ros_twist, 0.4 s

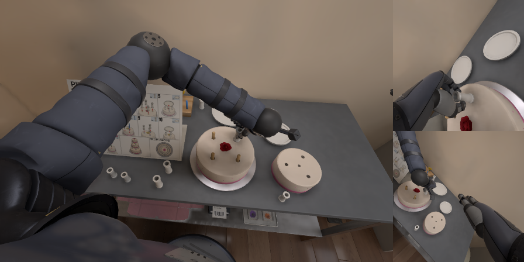R 444 -263 414, 0 1 -100, 83 56 1, 29, tips 55 104 74, 27 143 97, 4 154 102, -18 145 98, -40 123 85. L 543 56 135, -4 26 -96, -97 -23 -2, 11, tips 15 -28 124, 15 -63 125, 7 -45 63, -10 -43 56, -22 -42 51. Base. Head 25 53. Camera 118 31 665, 55 26 -80, 42 -91 0

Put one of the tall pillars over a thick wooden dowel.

right_twist: {linear: {x: 0.000, y: 0.000, z: 0.000}, angular: {x: 0.00, y: 0.00, z: 0.00}}
right_gripper: {position: 0.030}
right_thumb: {thumb_x: 0.000, thumb_y: 0.000, thumb_z: 0.000}
right_index: {index_x: 0.000, index_y: 0.000, index_z: 0.000}
right_middle: {middle_x: 0.000, middle_y: 0.000, middle_z: 0.000}
right_ring: {ring_x: 0.000, ring_y: 0.000, ring_z: 0.000}
right_little: {little_x: 0.000, little_y: 0.000, little_z: 0.000}
left_twist: {linear: {x: 0.000, y: 0.000, z: 0.001}, angular: {x: 0.00, y: 0.00, z: 0.00}}
left_gripper: {position: 0.010}
left_thumb: {thumb_x: -0.003, thumb_y: 0.033, thumb_z: 0.008}
left_index: {index_x: -0.004, index_y: -0.031, index_z: 0.008}
left_middle: {middle_x: 0.000, middle_y: 0.000, middle_z: 0.000}
left_ring: {ring_x: 0.000, ring_y: 0.000, ring_z: 0.000}
left_little: {little_x: 0.000, little_y: 0.000, little_z: 0.000}
cmd_vel: {linear: {x: 0.000, y: 0.000}, angular: {z: 0.000}}
head: {pan: 0.00, tilt: 0.00}
